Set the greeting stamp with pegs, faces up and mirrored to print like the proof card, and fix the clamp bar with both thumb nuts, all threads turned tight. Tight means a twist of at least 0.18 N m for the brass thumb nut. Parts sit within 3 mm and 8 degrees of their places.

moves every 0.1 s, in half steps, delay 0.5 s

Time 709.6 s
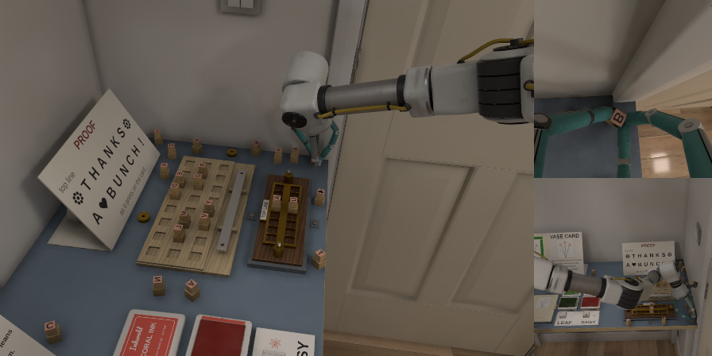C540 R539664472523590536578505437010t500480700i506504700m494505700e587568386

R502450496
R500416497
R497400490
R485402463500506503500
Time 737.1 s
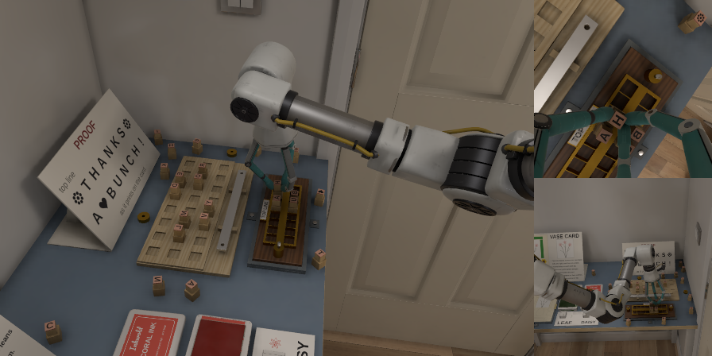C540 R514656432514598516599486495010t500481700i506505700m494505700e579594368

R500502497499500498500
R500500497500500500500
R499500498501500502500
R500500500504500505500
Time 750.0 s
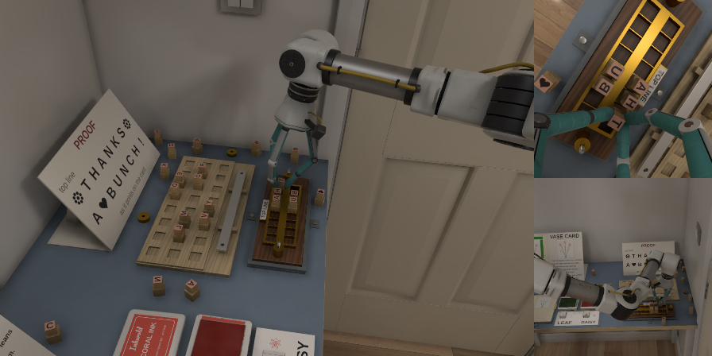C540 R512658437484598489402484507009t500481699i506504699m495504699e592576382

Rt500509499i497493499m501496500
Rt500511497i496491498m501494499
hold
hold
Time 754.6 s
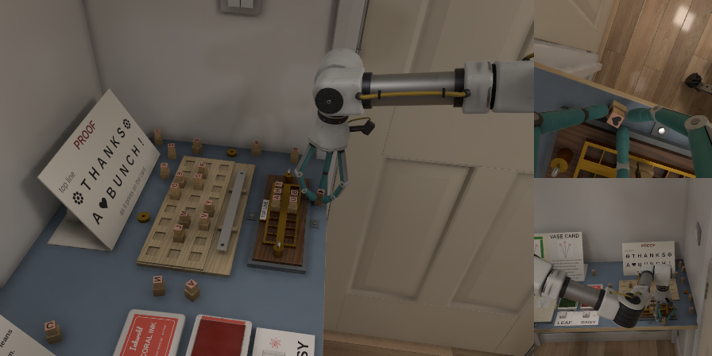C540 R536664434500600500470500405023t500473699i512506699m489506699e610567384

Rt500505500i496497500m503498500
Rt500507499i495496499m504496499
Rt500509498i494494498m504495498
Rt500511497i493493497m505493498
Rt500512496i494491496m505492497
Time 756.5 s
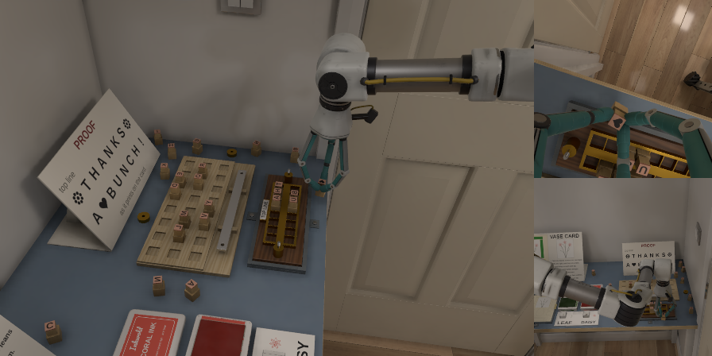C540 R535655434500600500468500405009t500481699i505504699m494504699e612563385

R458510506481618506500
R464530504483602504500
R473550502487580503500e467536492
R484560500491548502500
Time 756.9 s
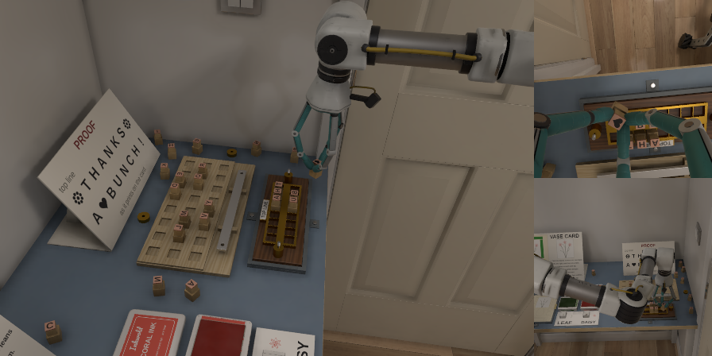C540 R530644436494600497426494433009t500481699i505504699m494504699e611561386

R494554500
R500534497500506500500
R502514496
hold
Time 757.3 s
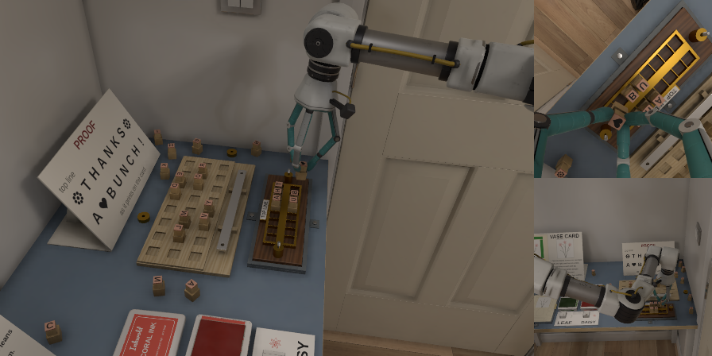C540 R522647437487599492401487496009t500481699i505504699m494504699e605567385

R500498497
hold
hold
R499498493501500502500
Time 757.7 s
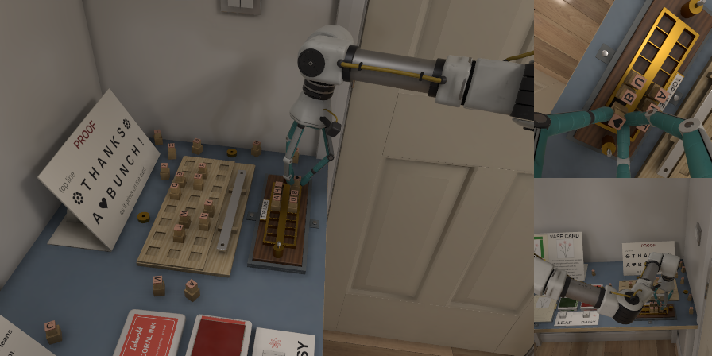C540 R521656437486599491402487511009t500481699i505504699m494504699e601572384

R501502489
R501504489
R502504493
R500502497
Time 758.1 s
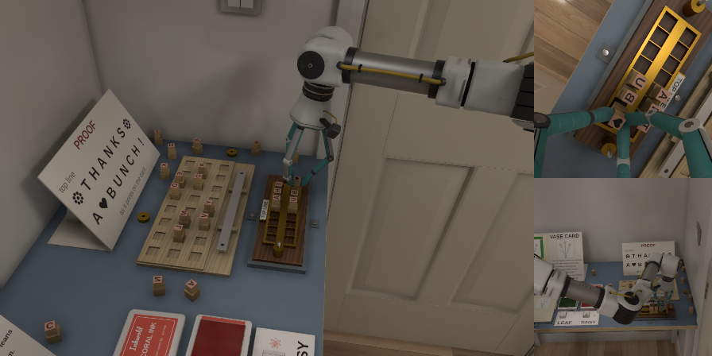C540 R521656437486599492401487511009t500481699i505504699m494504699e601572384

R500502497
R502500499
R503498497503500497500
R500498497506500492500
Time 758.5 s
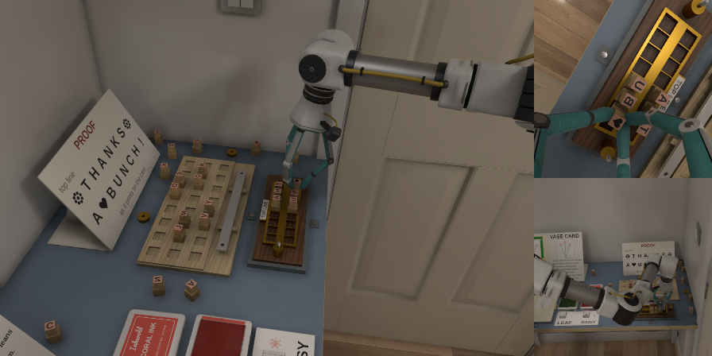C540 R520657436485599492402486511009t500481699i505504699m494504699e602572383

R496500493511500485500
R491502489516500481500
R491504489516500481500t500502500i500499500m500499500
R494506492511500485500t500503501i501498501
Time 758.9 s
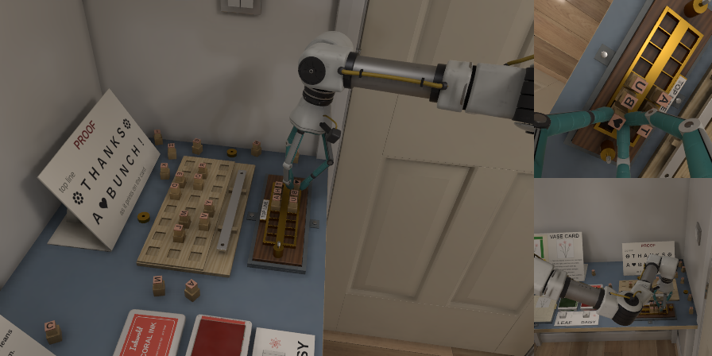C540 R521658436486599492402486511009t500481699i505504699m494504699e602572383

R495506494t500504500i501497501m501498500
Rt500507500i500495501m502496500
Rt500509498i499493500m502494500
Rt500511497i498492499
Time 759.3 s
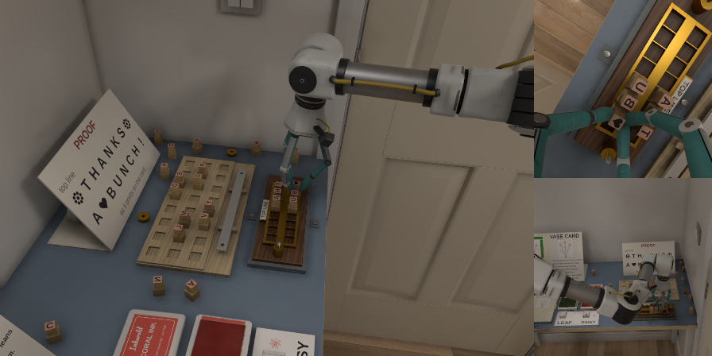C540 R520659436494600499401494510009t500481699i505504699m494504699e600573383

hold
hold
Rt500487500i507504500m493504500
Rt500488499i511506500m489506500
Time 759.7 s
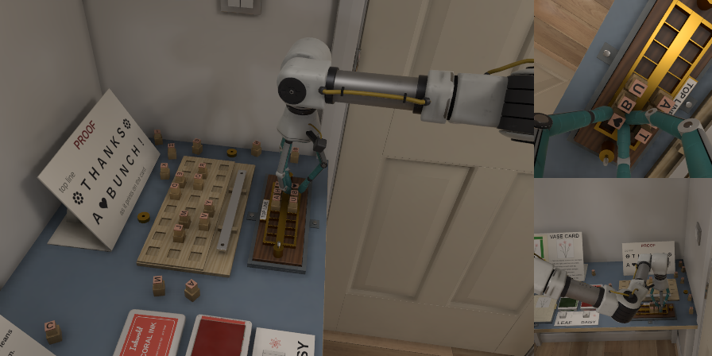C540 R520660436499600502401498510010t500480701i506504701m494504701e597575383

Rt500489499i511507500
Rt500494500i506504500m496502500
Rt500501500i498499499m503498499
Rt500504500i495497499
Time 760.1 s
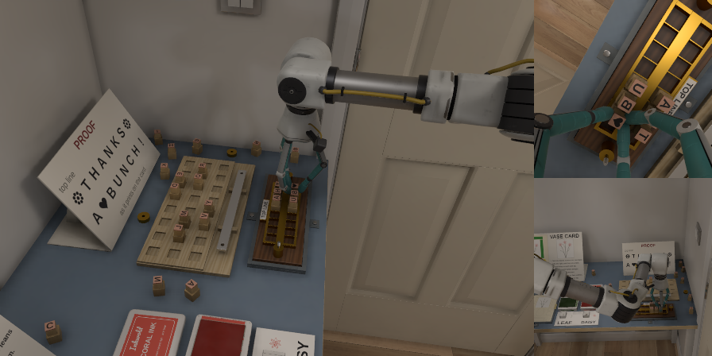C540 R519660436499600502401498510011t500479701i506504701m494504701e597575383

Ri495497499m504498499
Rt500503499
Rt500502500
hold
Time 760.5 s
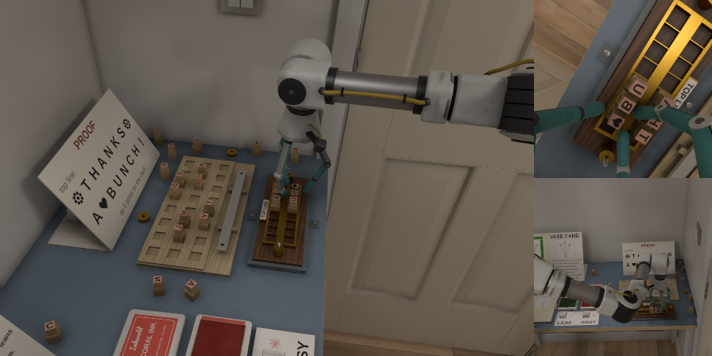C540 R520660436499600502401498510034t500467700i516510701m485509701e597575382

hold
R502474496i500499500
R502452496
R502434499
R500438497
R500456497
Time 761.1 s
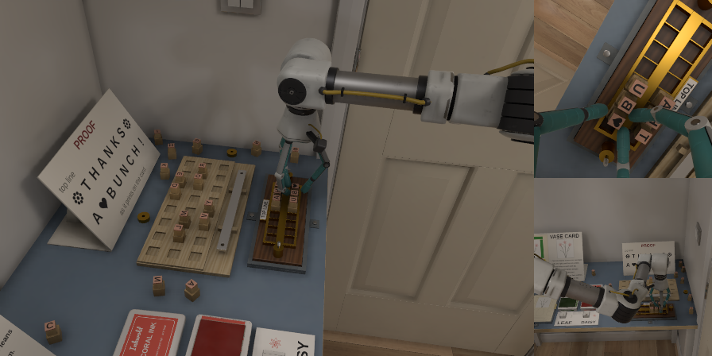C540 R520660436499600502401498510023t500473700i512507700m488507700e597575383

hold
hold
hold
hold
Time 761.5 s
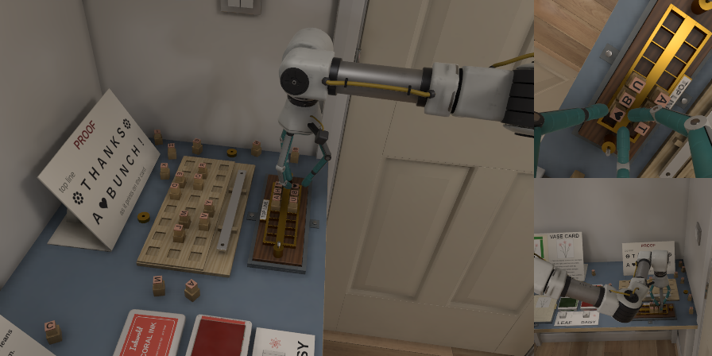C540 R520653436499600502401498510023t500473700i512506700m489507700e599572384

R500496494
R502496493 B501499500
R502496490 B502498500
R502498487 B503496500
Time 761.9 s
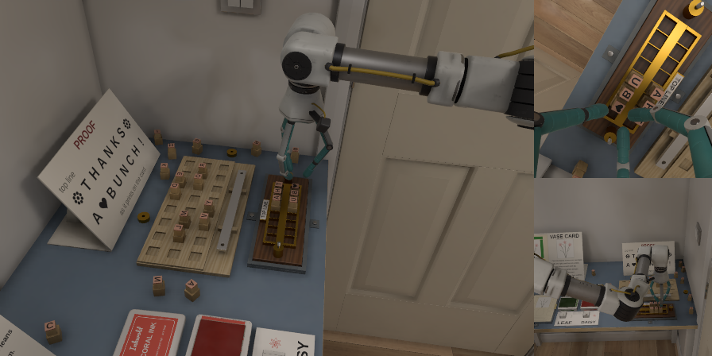C540 R520649436499600502401498510023t500473700i512506700m489507700e599571384

R504498486 B503495500
R504498483 B504495500
R506498479 B506494500
R505498475 B507493500
R506498474 B507492500
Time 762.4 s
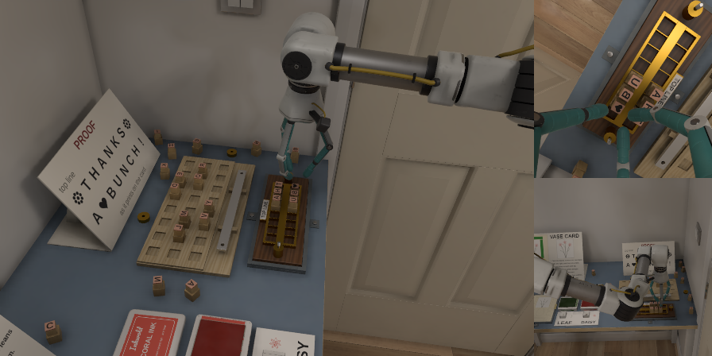C540 R520649435499600502401498510023t500473700i512506700m489507700e599571385

R507496471 B507491500
R508496467 B508490500
R507498465 B509490500
R507498465 B510490500
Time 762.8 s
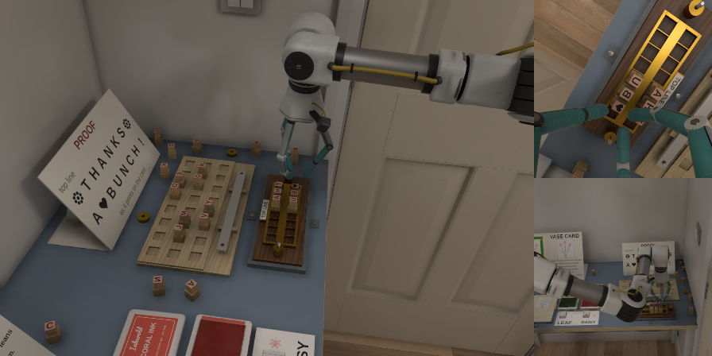C540 R520649436499600502401498510023t500473700i512506700m489507700e601570389

R507496462 B510489500
R508496459 B511488500
R509496458 B511487500
R508498459 B511487500
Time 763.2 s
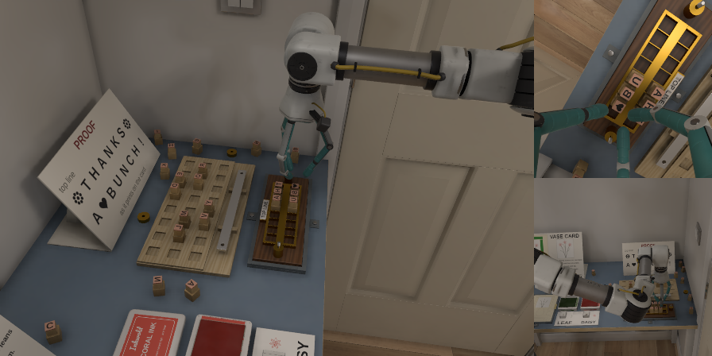C540 R520649436499600502401498510023t500473700i512506700m489507700e603570392

R509498458 B511487500
R509496455 B511487500
R509496455 B511487500
R508496457 B512487500
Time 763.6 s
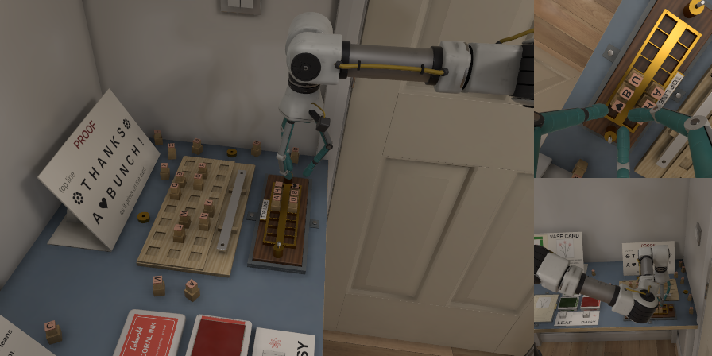C540 R520649436499600502401498510023t500473700i512506700m489507700e605569398

R509498458 B512488500
R508498457 B511488500
R508498457 B511488500
R509496458 B511488500
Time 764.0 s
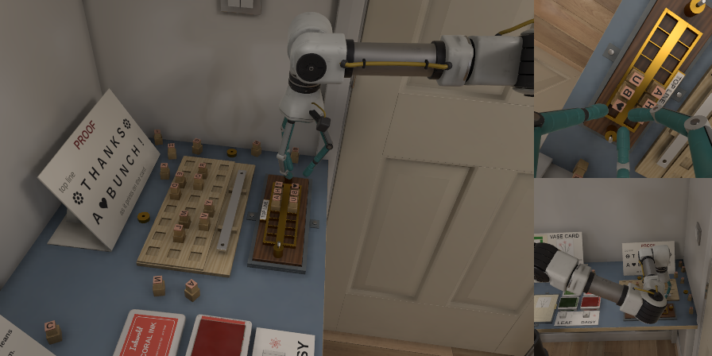C540 R520649436499600502401498510023t500473700i512506700m489507700e608568404

R507498462 B510488500
R507498465 B509489500
R507496465 B509490500
R507496465 B508491500
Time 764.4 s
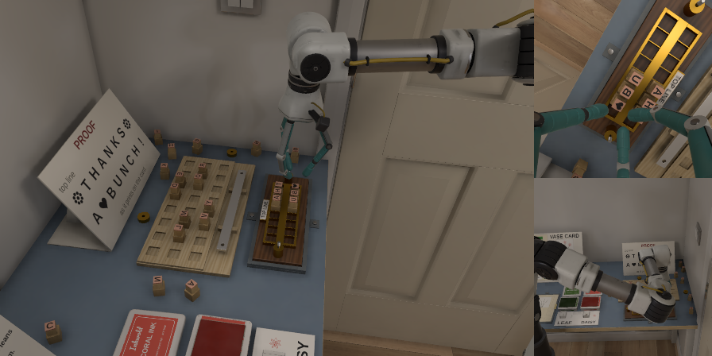C540 R520649436499600502401498510023t500473700i512506700m489507700e609566413

R504496468 B508491500
R505496472 B507492500
R506498476 B506493500
R505498478 B505494500
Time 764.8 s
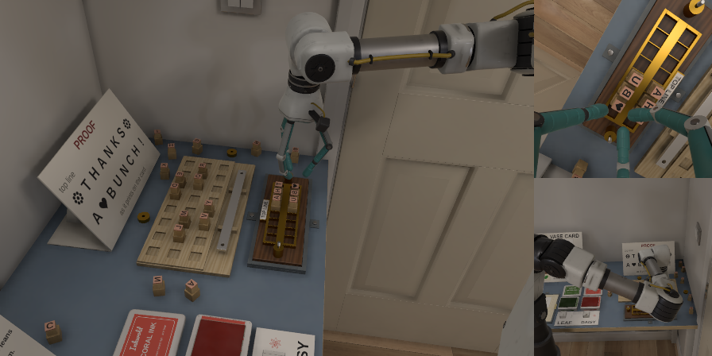C540 R520649436499600502401498510023t500473700i512506700m489507700e610565417

R504496481 B505495500
R503496482 B504496500
R502498487 B503497500
R502498490
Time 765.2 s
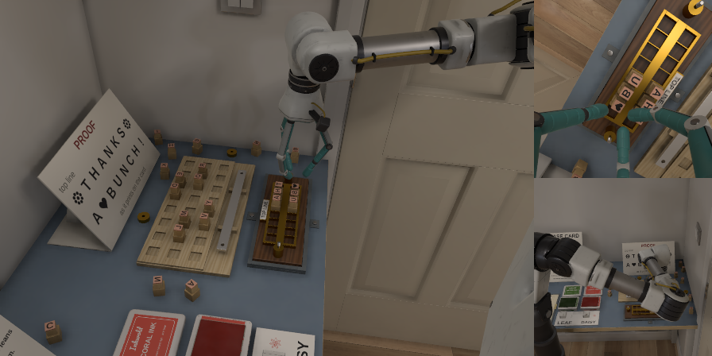C540 R519649436499600502401498510023t500473700i512506700m489507700e611564423

hold
hold
hold
hold
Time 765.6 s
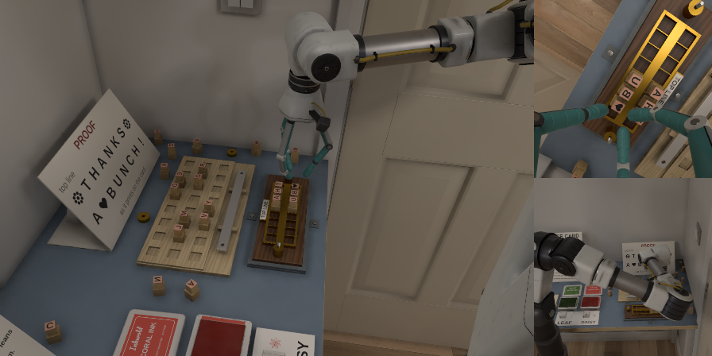C540 R520649436499600502401498510023t500473700i512506700m489507700e611564425

R486498483500498500500
R466496466500496500500
R438498440500494500500
R419498419500492500500
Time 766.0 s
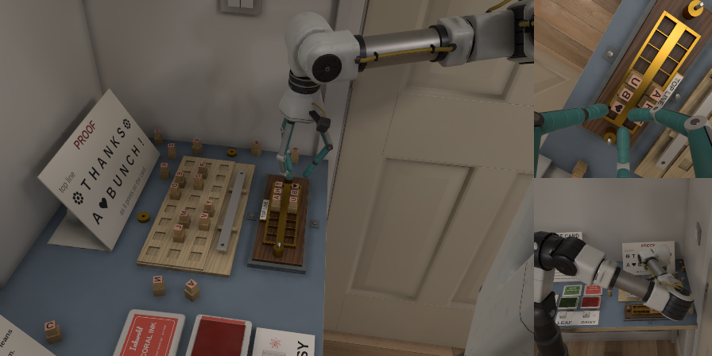C540 R520649435499600502401498510023t500473700i512506700m489507700e611564425

R404498406500490500500
R396496399500488500500
R395496398499488498500
R394496396499488498500
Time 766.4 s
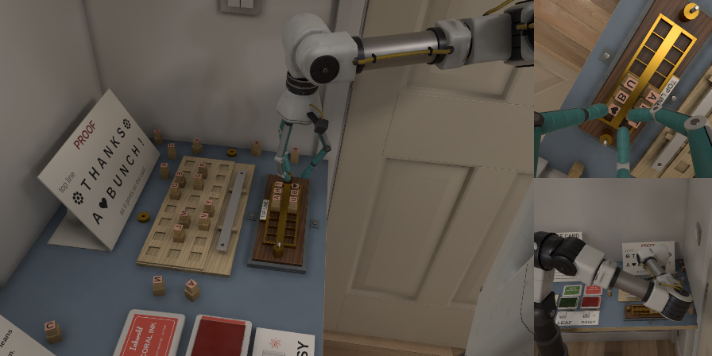C540 R516649432499600502400498509023t500473700i512506700m489507700e607569424

R394498396500488500500
R394498396500488500500
R394498396500488500500e380516473
R394496396500488500500e380506473
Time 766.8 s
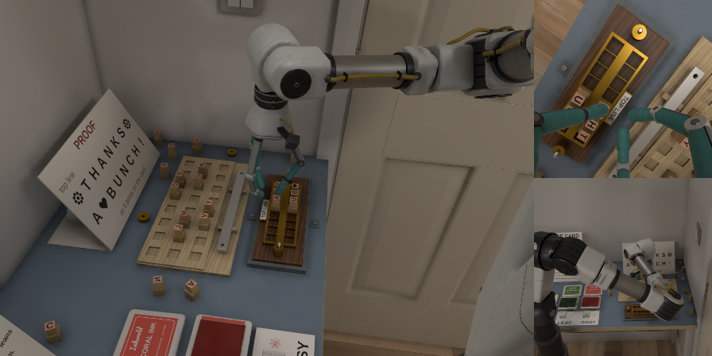C540 R502649419499600501400499504023t500473700i512506700m489507700e594581421

R393496399500488500500e380494473
R398500401500488500500e385490469
R413514413498490501500e406492467
R433532431e433502465
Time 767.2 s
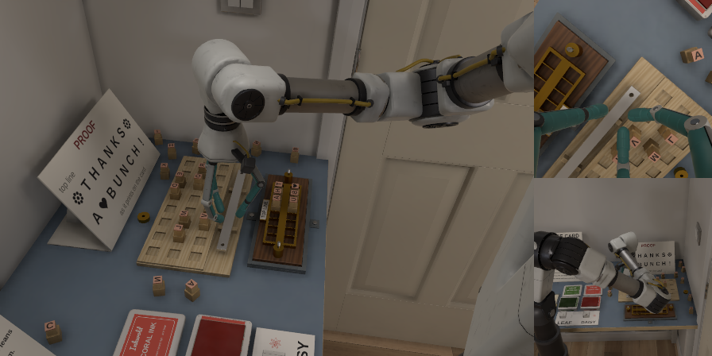C540 R481649398500600501400500495023t500473700i512506700m489507700e567592413

R462546459498496501500
R483546480
R496530495
R502514499
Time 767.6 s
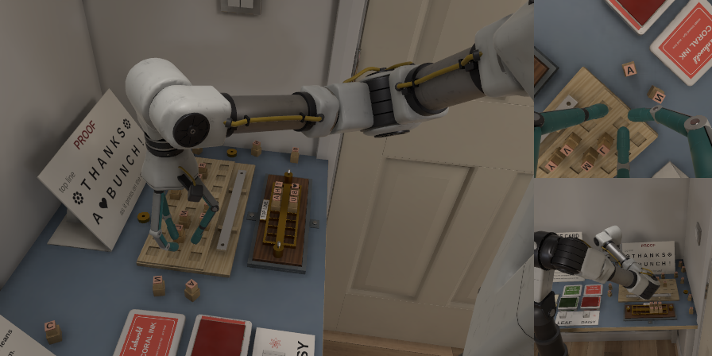C540 R462649381500600501401501488023t500473700i512506700m489507700e545591408

hold
hold
hold
R502510496
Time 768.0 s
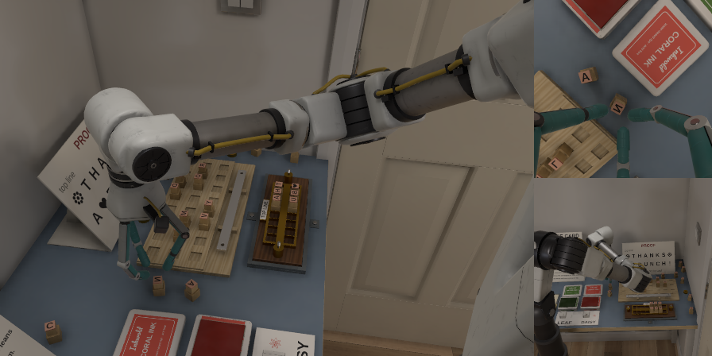C540 R455656374501600500401501486023t500473700i512506700m489507700e541593404

R500524494
R502534493
R502532496
R500520497
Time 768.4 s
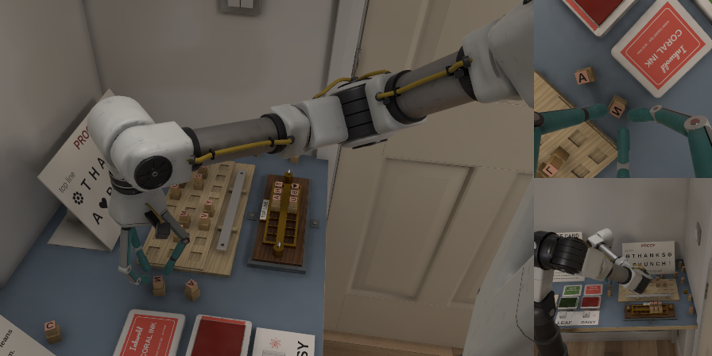C540 R455658374500600500401500485023t500473700i512506700m489507700e542593403

hold
R500502497
hold
hold
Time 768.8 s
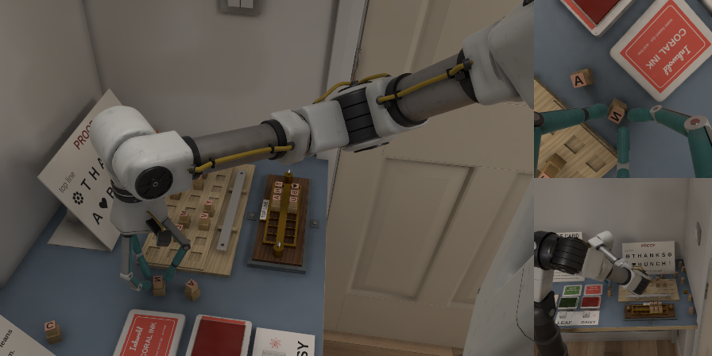C540 R455663374500600500401500485023t500473700i512506700m489507700e542595402

hold
hold
hold
R499498498
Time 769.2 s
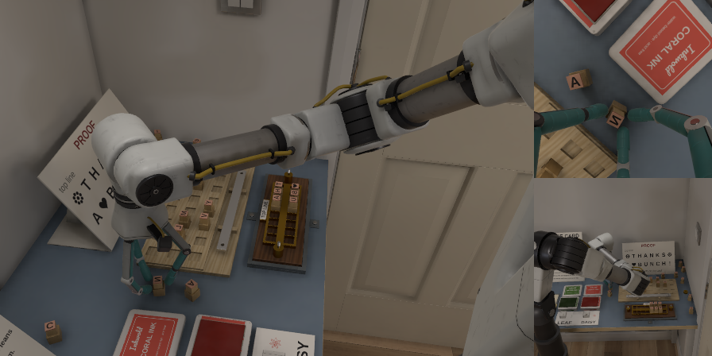C540 R455665374500600500401500485023t500473700i512506700m489507700e542595402

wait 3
Rt500509500i494497500m506496500
hold
hold
Rt500505499i496497499m503498499
Rt500507498i494496498m504496498
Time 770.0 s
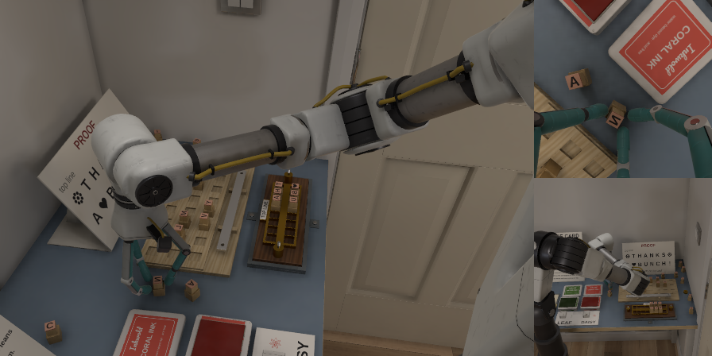C540 R455665374500600500401500485023t500473700i512506700m489507700e542595402

Rt500509497i493494497m505495497
Rt500511496i492492496m505494497
Rt500512496i493491496m506493497
Rt500513496i493489496m506492497
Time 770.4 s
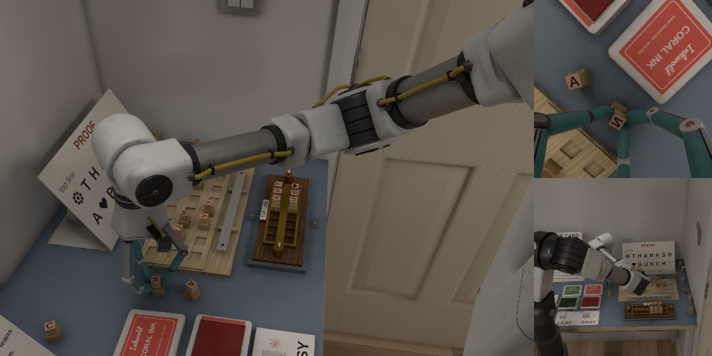C540 R455665374500600500401500485013t500480700i508505700m493505700e542595402

hold
hold
R500476497
R500450497
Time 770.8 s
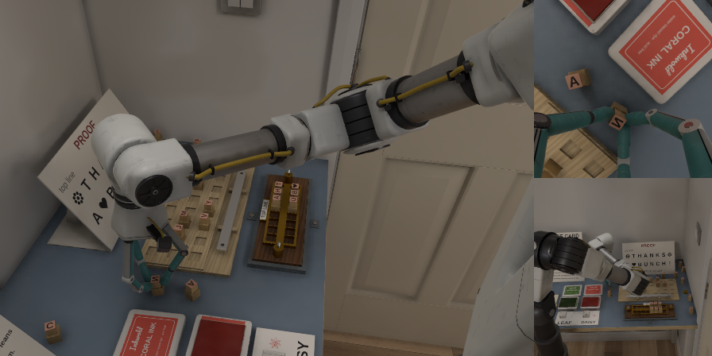C540 R455665374500600500401500485009t500481699i505505700m494504700e542595402

R502418499
R507400502500492500500
R527404516500464497500
R553424531503432495500e523428577
R574454547501406492500e545420587
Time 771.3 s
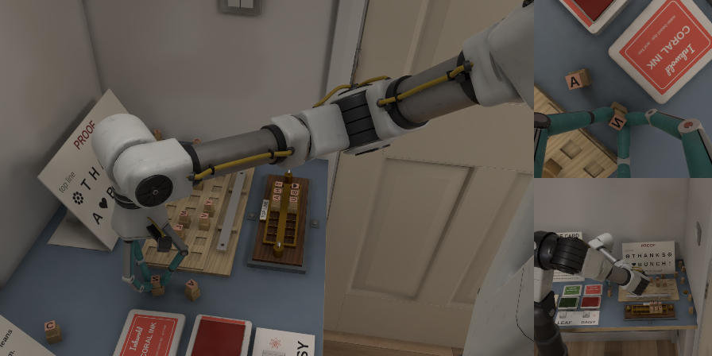C540 R455664374500600500401500485009t500481699i505504700m494504699e542595402

R586478555499392490500e560424583
R592494556498386488500
R591498554498384488500
R589498556497384487500
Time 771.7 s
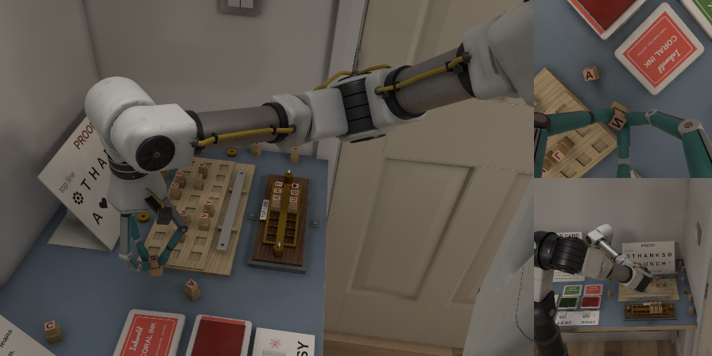C540 R456649375500600500402500479009t500481699i505504700m494504699e541591406

R588498557496384485500
R589498556493384485500
R589498556493384485500
R589496556490384485500
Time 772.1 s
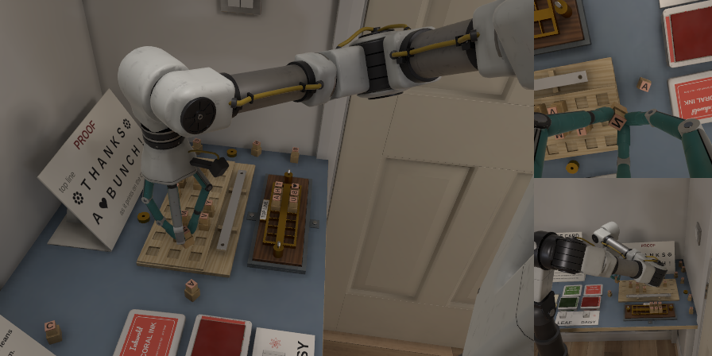C540 R470643384504600502432504427009t500481699i505504700m494504699e551578420

R589498556489384483500
R589498556487386482500
R589500556487386482500
R589502556486386483500
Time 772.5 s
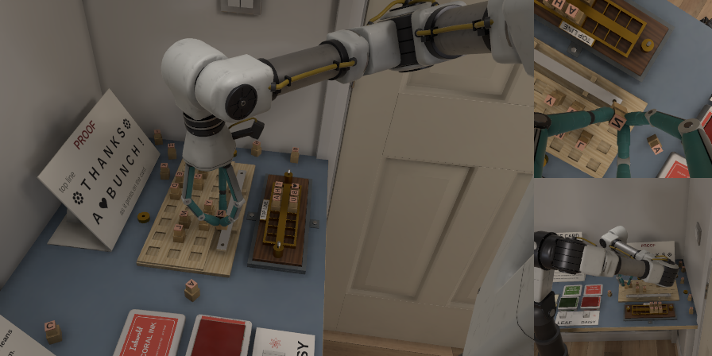C540 R486644395509599504497505400009t500481699i505504700m494504699e564569428

R586510553486392483500
R566530541486414486500
R546552527491442489500
R523560512495470494500
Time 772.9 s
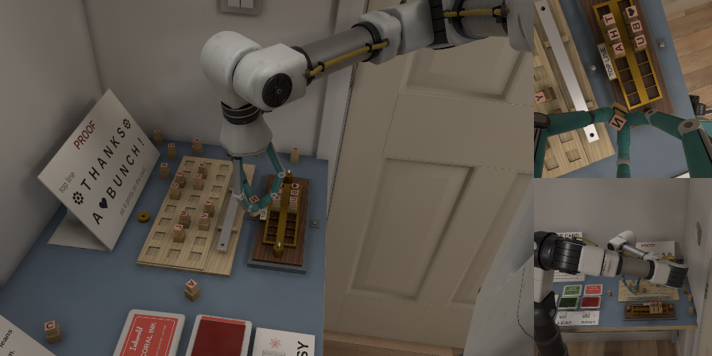C540 R502644405515599506562496422009t500481699i505504700m494504699e577561433

R510554502
R502534499500496500500
R500514497
hold
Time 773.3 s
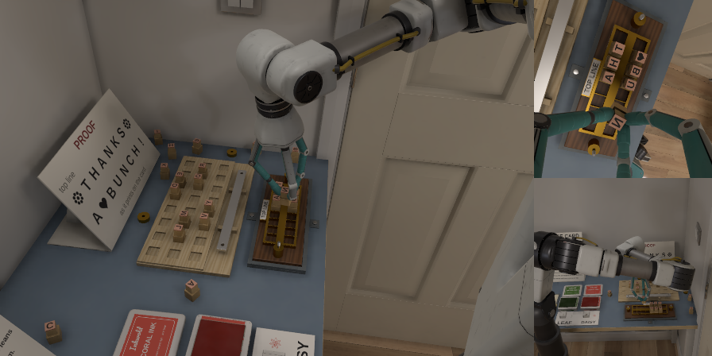C540 R517646415519598509595483475009t500481699i505504700m494504699e589554434

hold
hold
R501502502501500502500
R500506506
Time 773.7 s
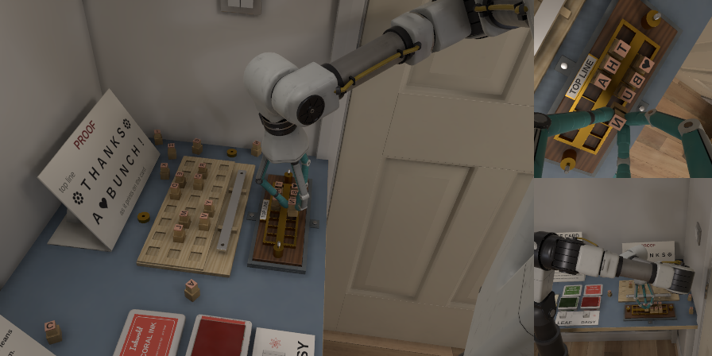C540 R520656417521597509597480489009t500481699i505504700m494504699e589557433

R501506504
R500504503
R502504499
R500502497
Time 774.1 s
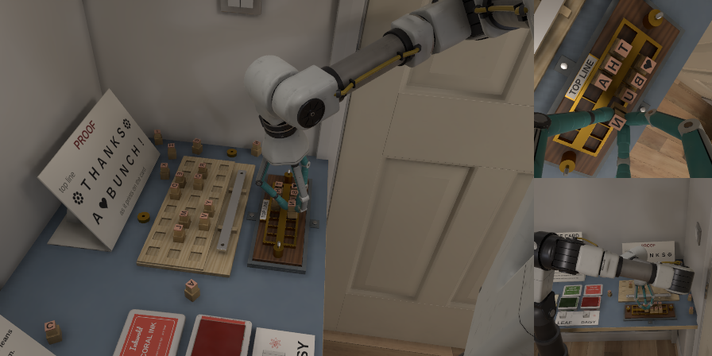C540 R520656417520597510597481489009t500481699i505504700m494504699e589557433

R499502496
R496500495498500504500
R502500499493500511500
R507500502489502515500
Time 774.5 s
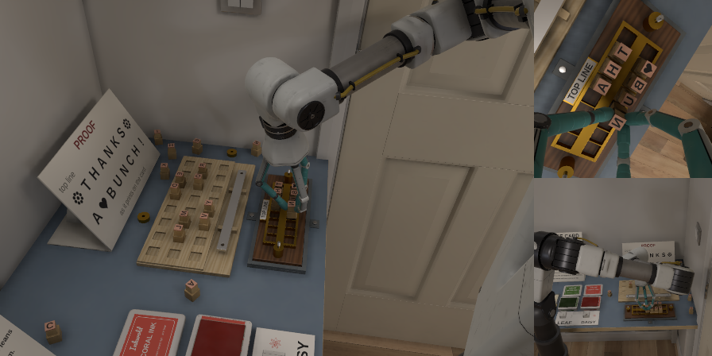C540 R520657418520597510598481489009t500481699i505504700m494504699e590557433

R511502504487500519500t500501500i501498500m500498500
R510504505486500520500t500502500i501497500
R508506504t500504500i501496499m500496500
R506508500t500507499i501495499m501495499
